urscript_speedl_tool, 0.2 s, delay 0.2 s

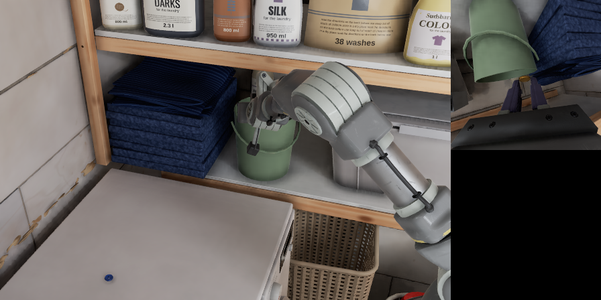R 65 644 1201, -11 46 88, -99 -6 -9, 22. Camera 872, 0 53 85, 100 0 0

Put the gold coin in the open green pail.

speedl(in_tool([0.013, -0.042, 0.049, -0.09, -0.14, -0.05]), a=5)
rq_move(201)
